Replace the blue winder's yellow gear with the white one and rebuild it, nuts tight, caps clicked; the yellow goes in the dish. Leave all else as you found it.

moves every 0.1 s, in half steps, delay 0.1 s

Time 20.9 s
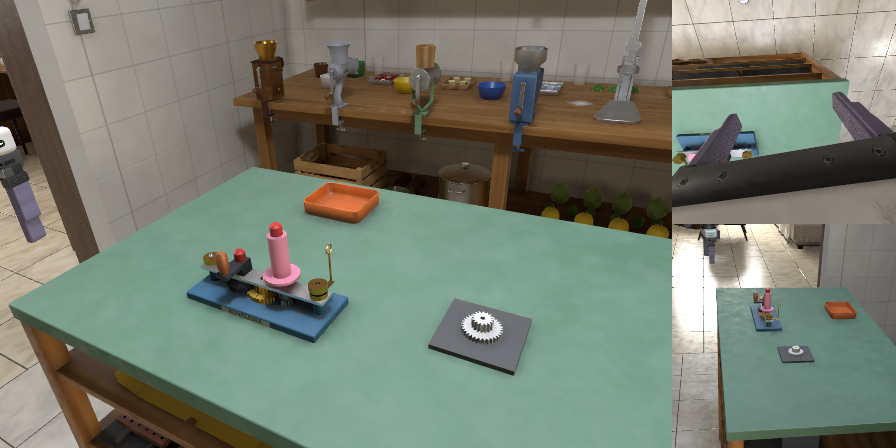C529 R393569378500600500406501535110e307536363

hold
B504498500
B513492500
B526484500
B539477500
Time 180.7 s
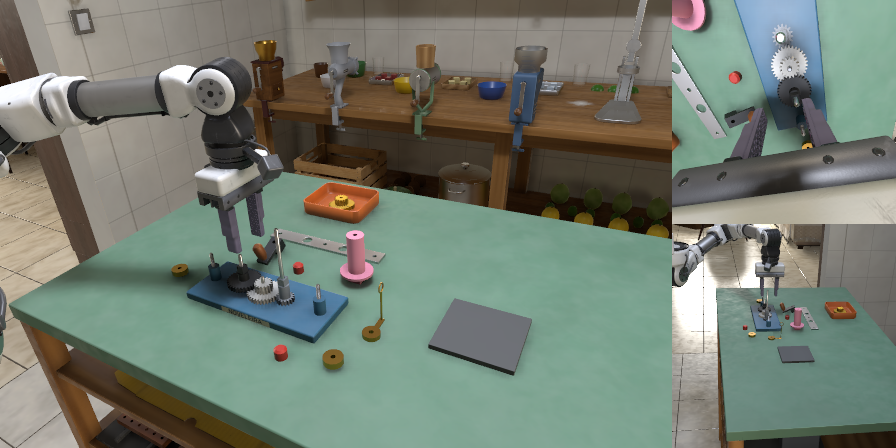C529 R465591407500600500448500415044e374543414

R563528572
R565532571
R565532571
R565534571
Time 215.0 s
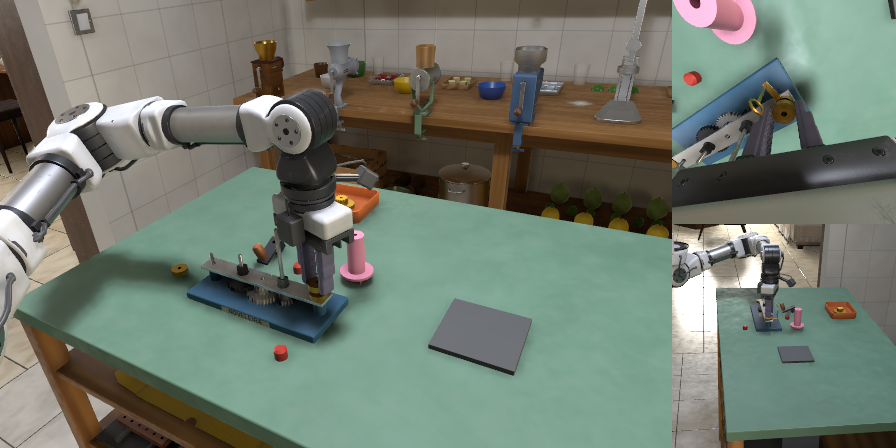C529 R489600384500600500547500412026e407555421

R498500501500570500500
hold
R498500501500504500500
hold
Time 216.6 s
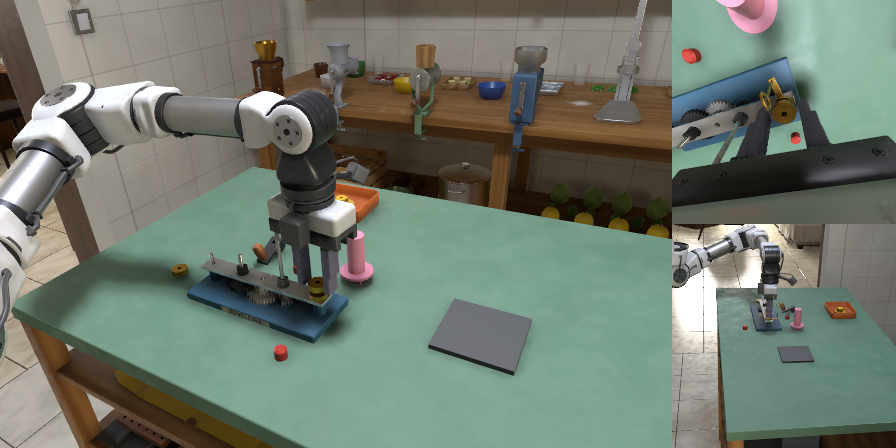C529 R489600384500600500591500459034e404543418

R500500500500384500500e500498500
R500500500499382498500
R500498500502390499500e496478493
R500498500502430499500
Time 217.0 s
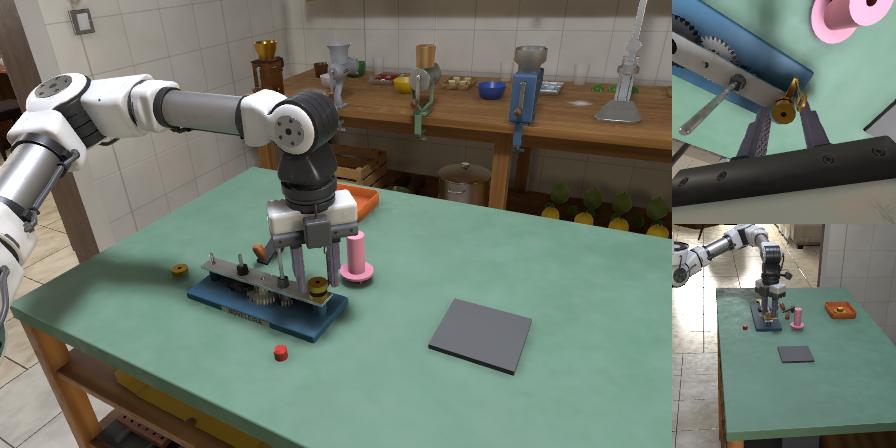C529 R489600384500600500591500542034e404540417

R502502499500474500500
R500502500
hold
R500498500500500500465
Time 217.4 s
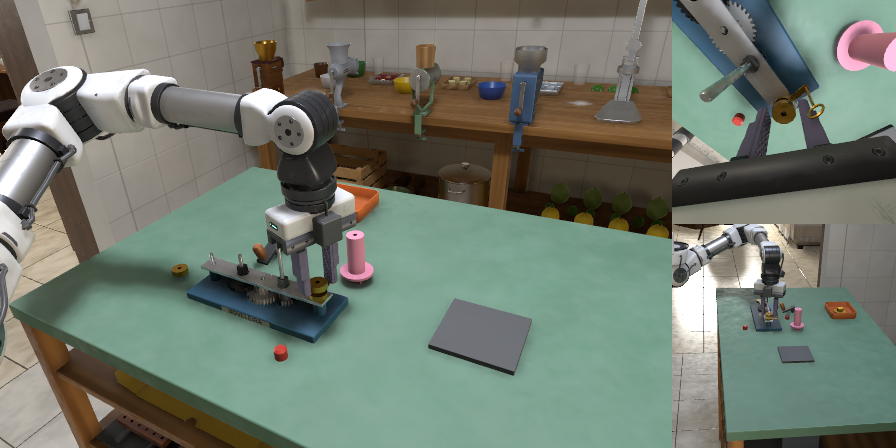C529 R489600384500600500580500560034e404540417

hold
hold
hold
R500500500500508500500
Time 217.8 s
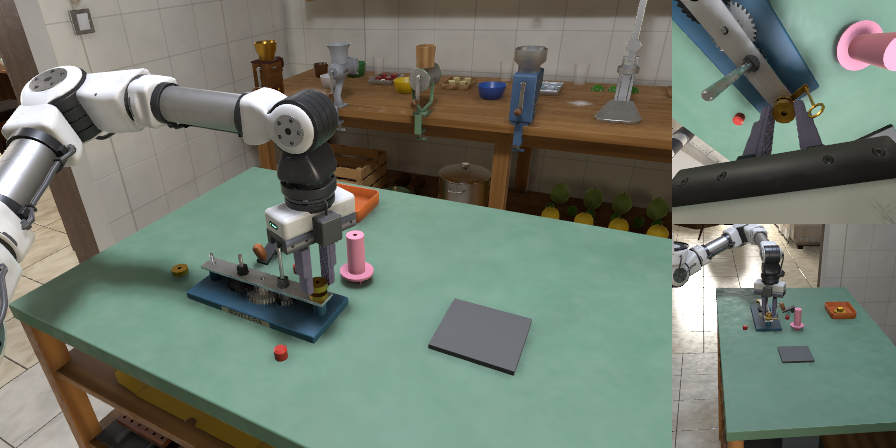C529 R489600384500600500580500560025e404540417

R500500500500548500500
R500500500500590500500e505540513
R500500500500612500500
R501500502500616500500
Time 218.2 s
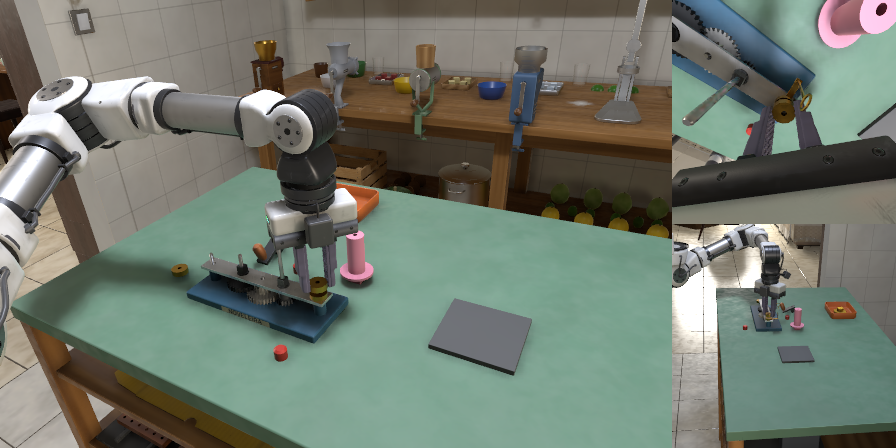C529 R489600384500600500600500510025e405546419

R501500502500618500500
R501502502501616502500
R501502502501616502500e511540509
R501502502501616502500
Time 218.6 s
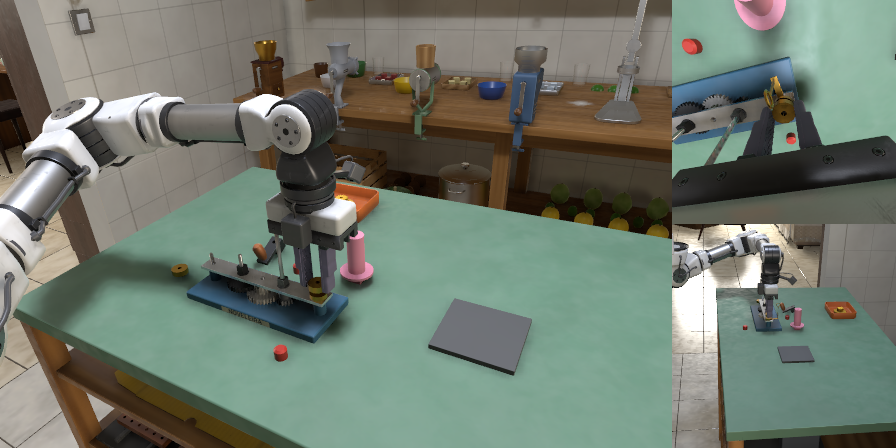C529 R489600384500600500573500432025e406554421

R501502502501618502500e503504501
R501502502501610502500
R501500502501570502500
hold
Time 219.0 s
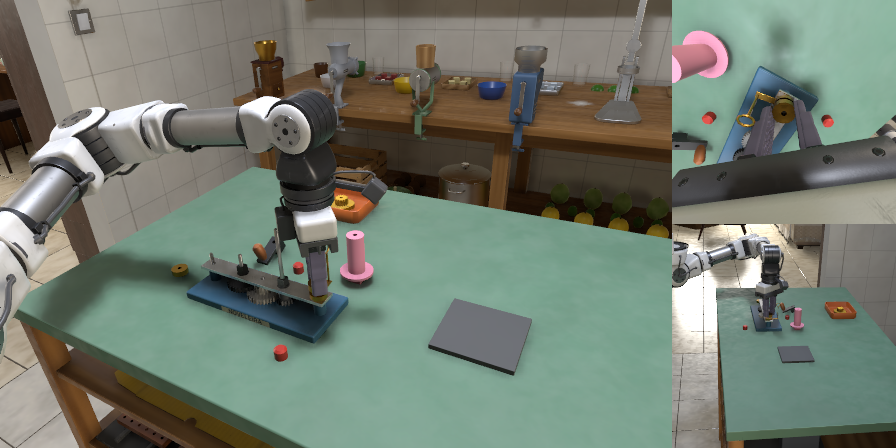C529 R489600384500600500509500400025e407556421

R501500502500504500500
hold
hold
R501500502500498500510
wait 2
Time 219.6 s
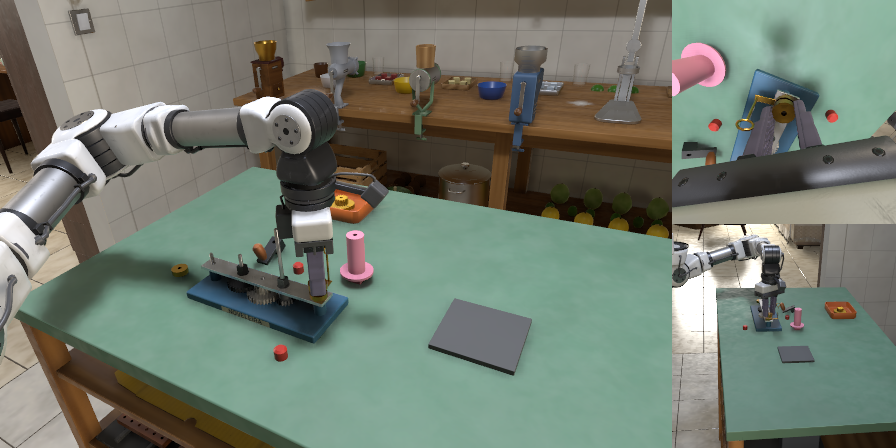C529 R489600384500600500507500400025e407556422

hold
hold
hold
R499500498500492500500
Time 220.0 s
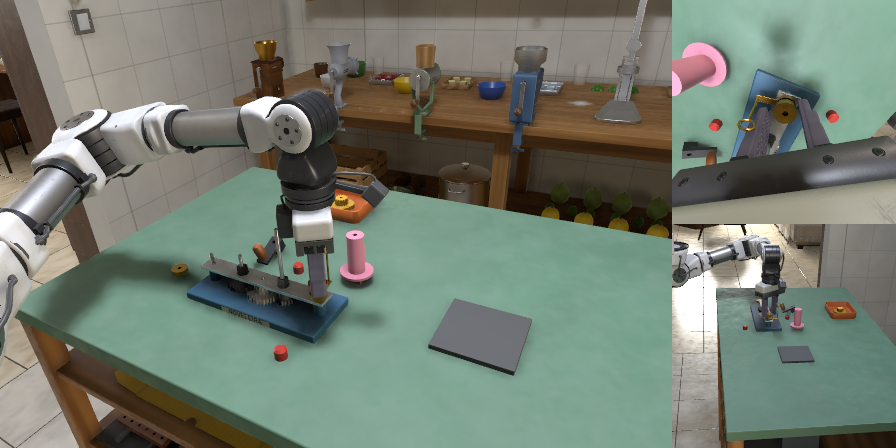C529 R489600384500600500508500400035e407556422

R499502498500452500500
R500500500500410500500
R500500500500388500500
R500500500502384499500
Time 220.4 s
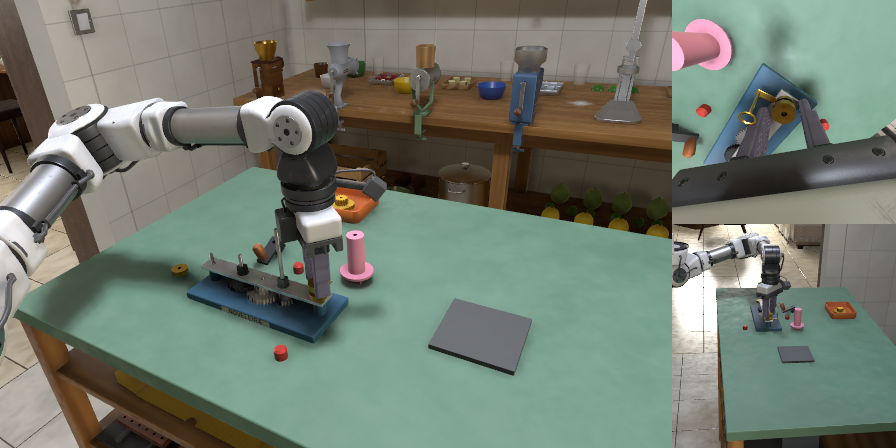C529 R489600384500600500549500413035e406551420

R500500500502384499500
R500498500499384498500
R500500500499384498500e492464488
R500500500500382500500e499494498
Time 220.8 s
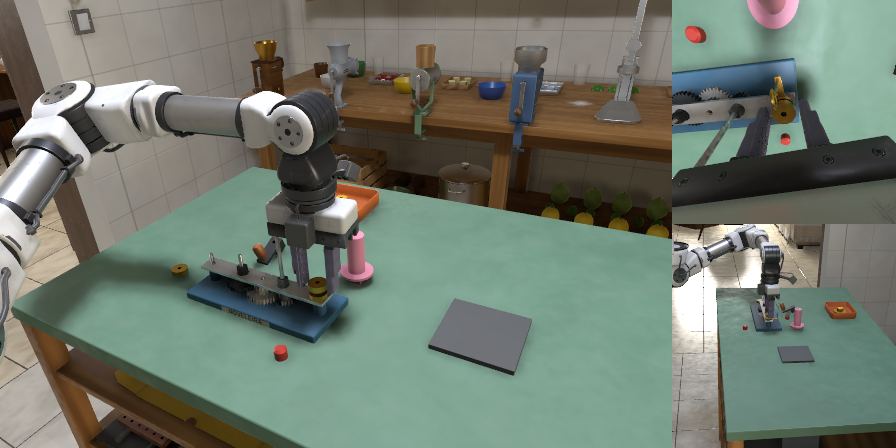C529 R489600384500600500598500480035e404542418

R500500500500382500500
R500500500500392500500e497478492
R500498500500432500500
R500500500500474500500
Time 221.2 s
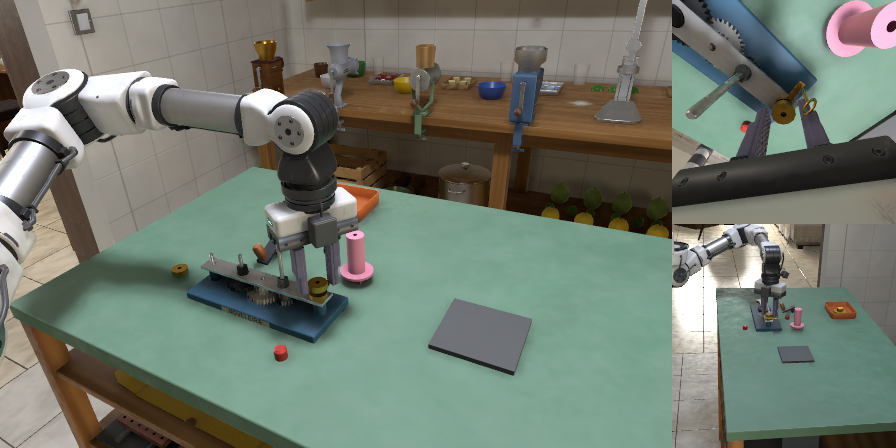C529 R489600384500600500583500555035e404539417

hold
hold
R500500500500500500465
hold
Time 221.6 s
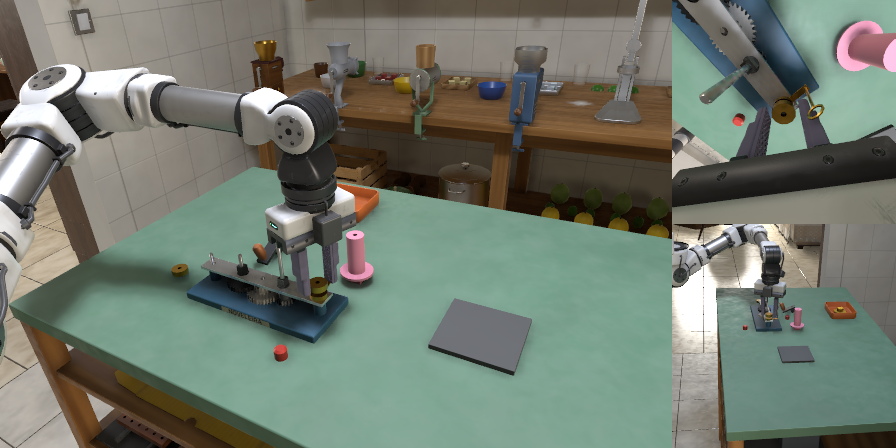C529 R489600384500600500580500560035e404539417

hold
hold
hold
hold
R502500499500508500500
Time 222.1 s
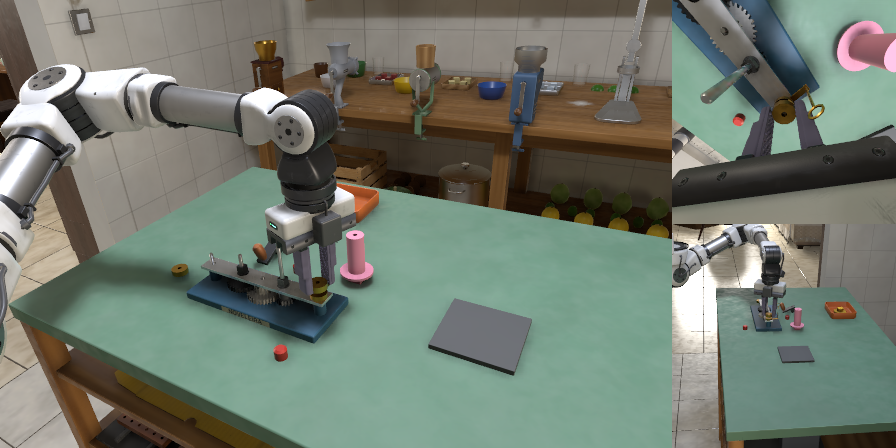C529 R489600384500600500580500560026e404539417

R502500499500548500500
R500500500500590500500
R500500500500612500500e505544515
R500500500500616500500
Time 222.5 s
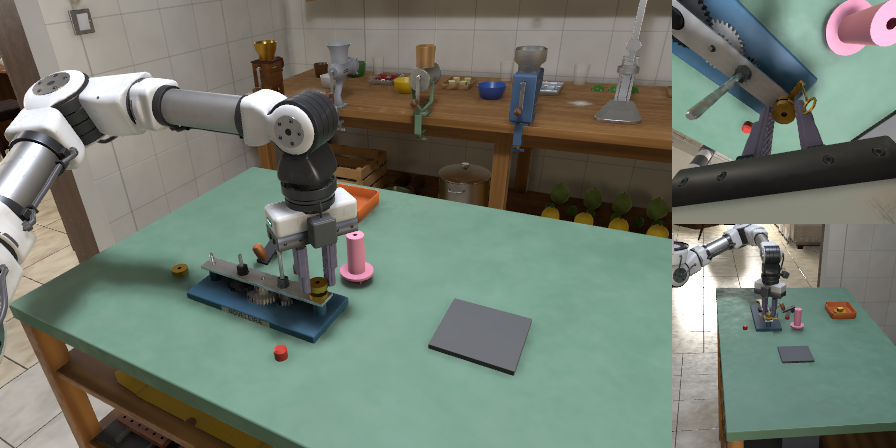C529 R489600384500600500598500521026e405545419

R500500500500618500500
R500500500500618500500
R500500500499616503500e510540509
R500500500499616503500
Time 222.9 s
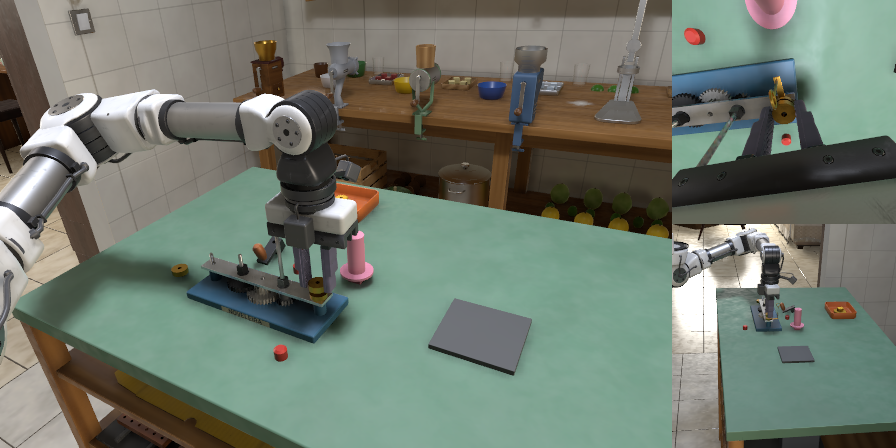C529 R489600384500600500580500439026e406553421

R500500500500616500500e505518502
R498500501500610500500e497496499
R498500501500570500500
R498500501500526500500
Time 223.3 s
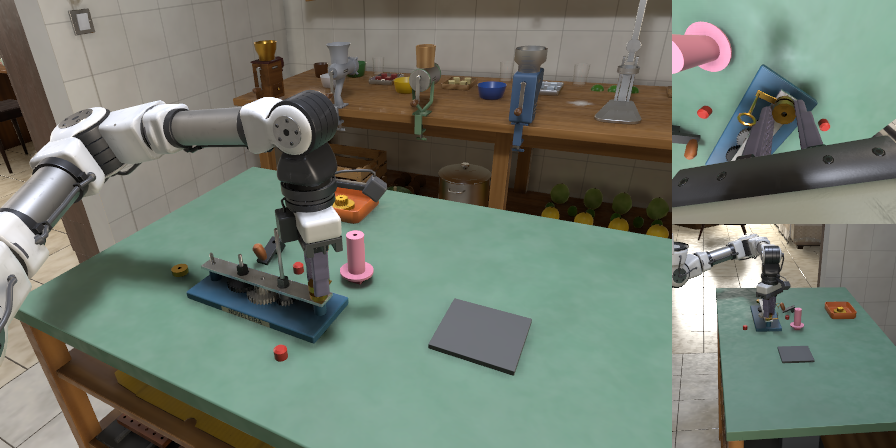C529 R489601384500600500512500401026e406555421

hold
hold
R498500501501500502510
R498500501501500502509
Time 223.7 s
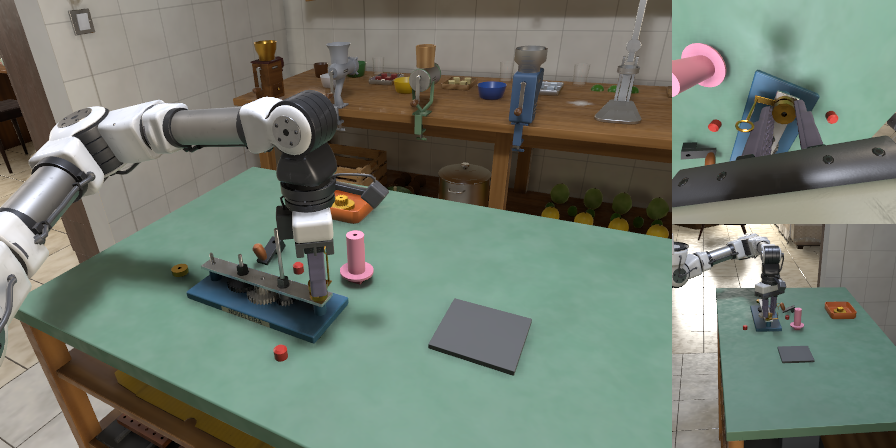C529 R489601384500600500508500400026e407555421

hold
R498500501500498500500
hold
hold
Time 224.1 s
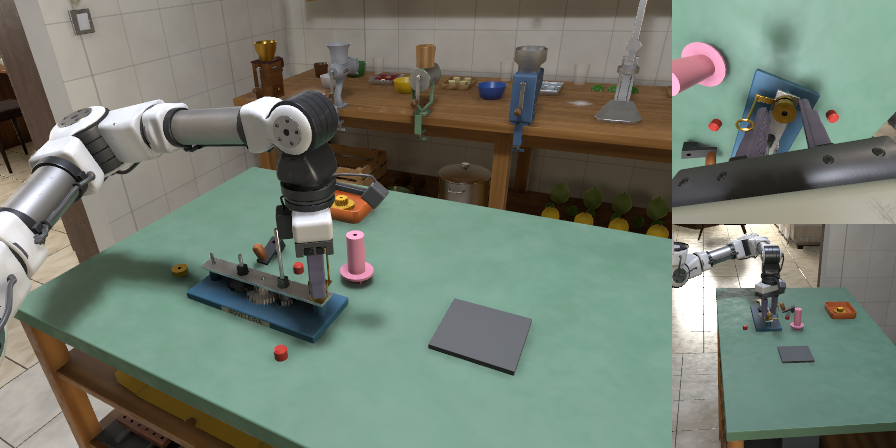C529 R489600384500600500508500400035e406555421

R500500500500492500500
R500500500500452500500
R500500500500410500500
R500500500500388500500
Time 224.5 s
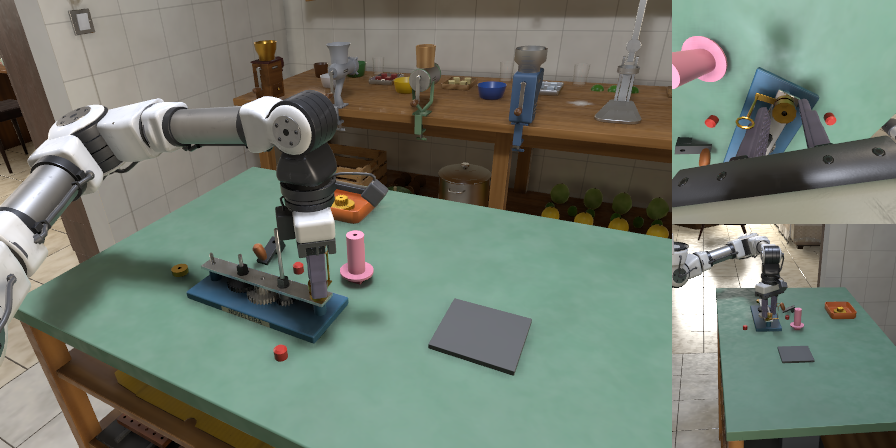C529 R489601384500600500531500405035e406552421

R500498500500384500500
R500498500502384499500
R502500499501384497500
R500500500501384497500e497488497
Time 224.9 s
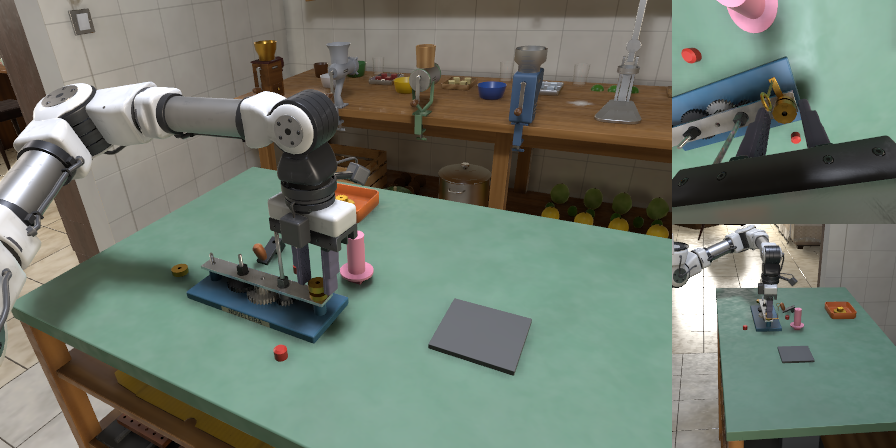C529 R489600384500600500591500459035e404543418

R500500500500384500500e500498500
R500500500500384500500
R500500500500390500500e495466487
R500498500500430500500
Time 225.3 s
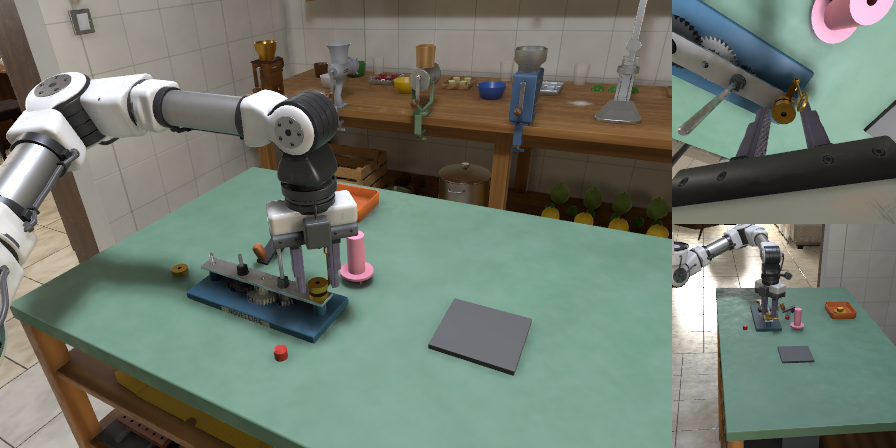C529 R489600384500600500591500541035e404539417

R500500500500474500500
R500500500500496500500
hold
R500500500500500500465
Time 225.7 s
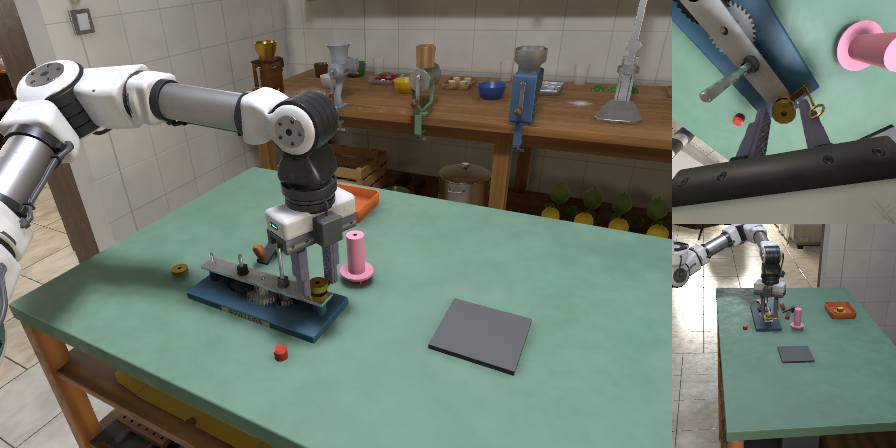C529 R489600384500600500580500560035e404538416

hold
hold
hold
hold
hold
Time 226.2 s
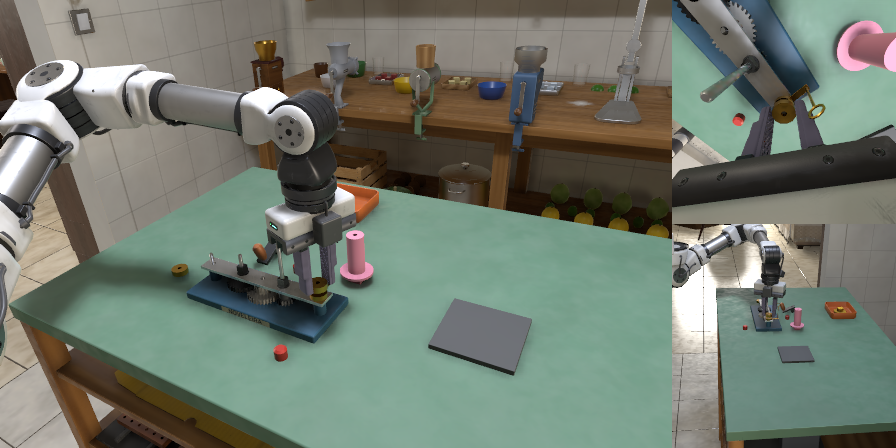C529 R489600384500600500580500560027e404538416

R500500500500508500500
R500500500500548500500
R500500500500590500500
R500500500500612500500e506546517
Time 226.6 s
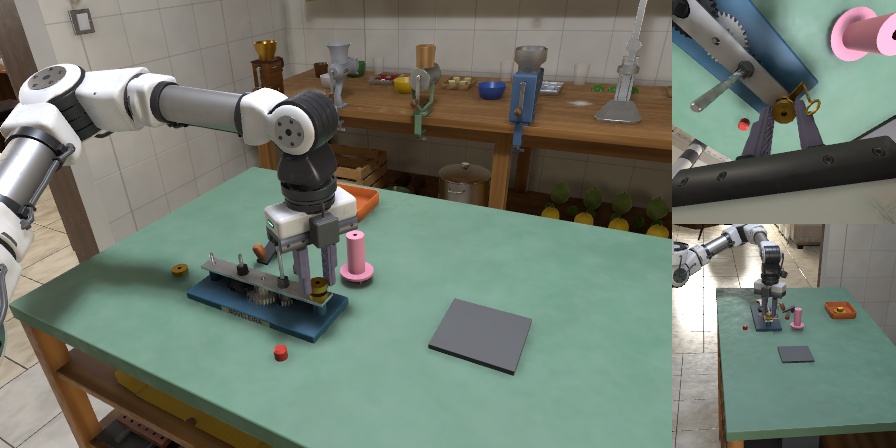C529 R489600384500600500592500540027e404539417

R500500500500616500500
R500500500498616501500
R500500500499616503500
R500500500501618502500
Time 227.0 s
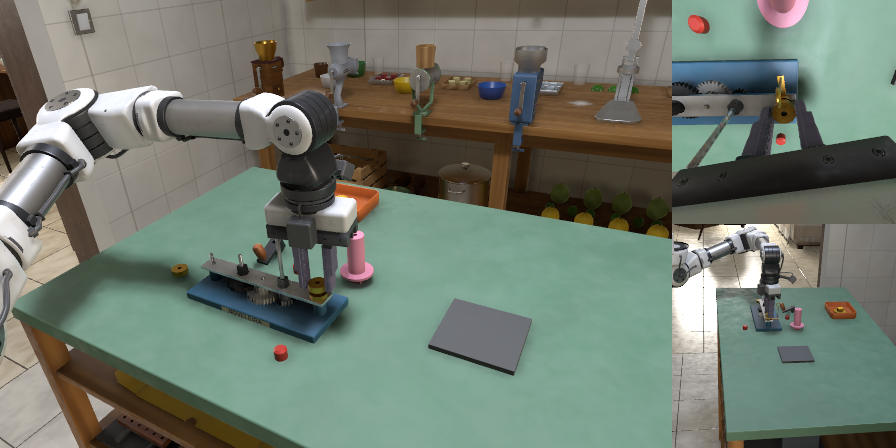C529 R489600384500600500586500449027e405550420

R500500500500618500500e510544509
R500500500501616502500
R500500500501608502500e502500499
R498500501500570500500
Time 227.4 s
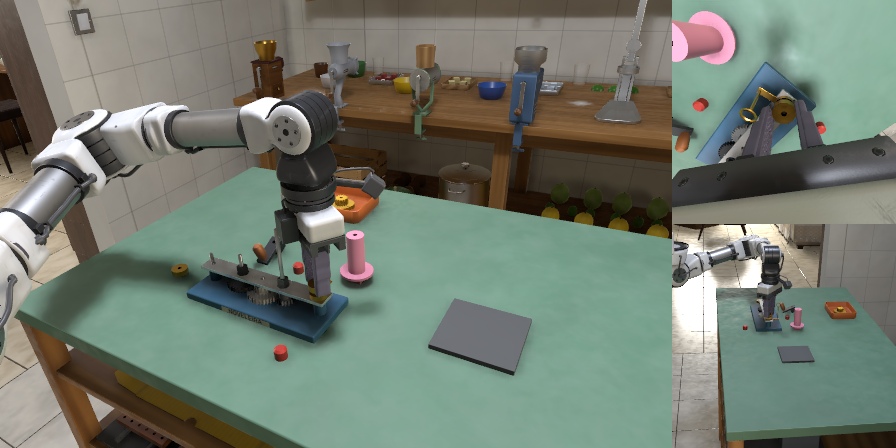C529 R489600384500600500520500402027e407555421

Re495488498
hold
R500500500501500502500
hold
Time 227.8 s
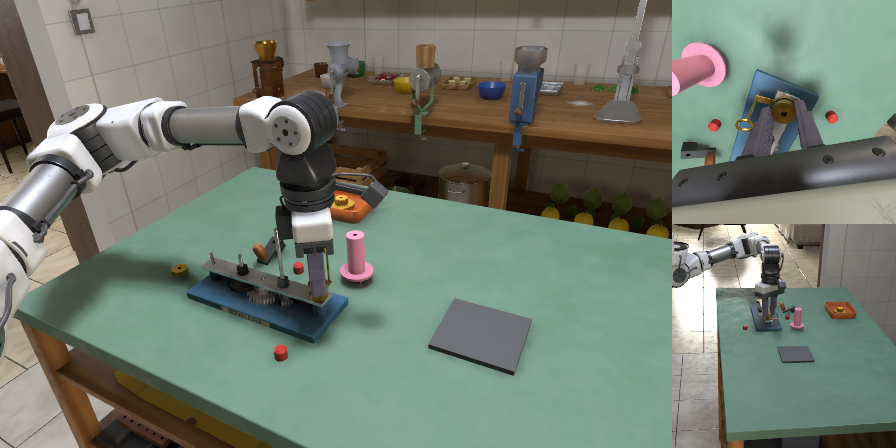C529 R489600384500600500508500400027e406554421

hold
R498500501500500500510
R499500503500500500508
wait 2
R500500500500492500500
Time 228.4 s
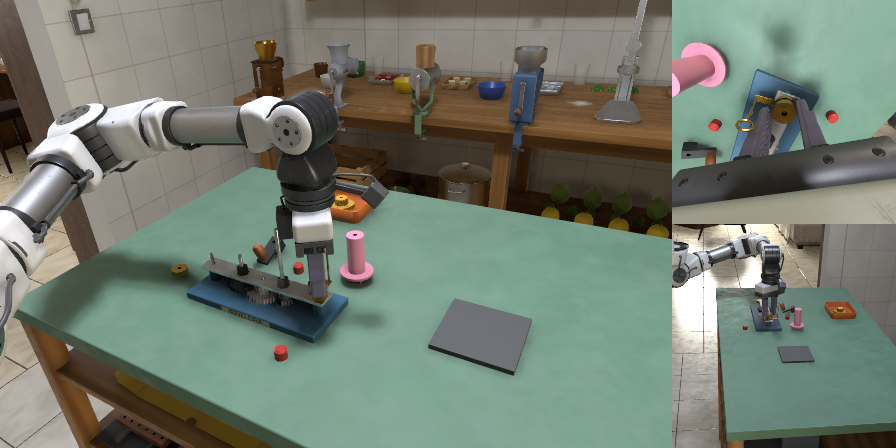C529 R489600384500600500508500400037e406554421

R501500497500452500500
R499500498500410500500
R500500500500388500500
R500500500500384500500
